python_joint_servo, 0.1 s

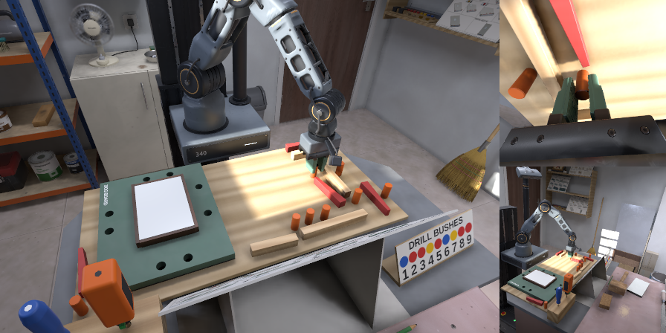R joints -35 27 114 0 39 35, 399 237 904, 0 0 -100, 0 -100 0, 18. Torso joints 505. Base. Camera 932 -168 1420, -72 28 -63, 35 94 1
arm.servo_j([-0.609, 0.470, 1.993, 0.006, 0.677, 0.605])
arm.gripper.move(0.018)
torso.move(0.505)
base.move(0.000, 0.000, 0.000)

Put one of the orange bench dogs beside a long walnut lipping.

arm.servo_j([-0.605, 0.431, 1.996, 0.006, 0.712, 0.601])
arm.gripper.move(0.012)
